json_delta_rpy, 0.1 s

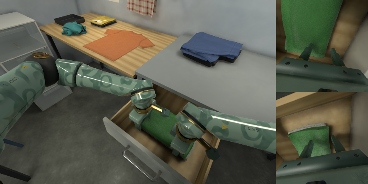R 443 -44 745, 10 -4 -99, -96 27 -11, 60. L 487 120 744, 10 -2 -99, -96 27 -10, 60. Base. Head 22 46. Camera 199 30 1244, 64 26 -72, 38 -93 0

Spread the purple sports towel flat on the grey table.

{"right": {"position": {"x": -0.9, "y": -0.5, "z": 9.4}}, "left": {"position": {"x": 0.4, "y": 0.1, "z": 8.2}}}
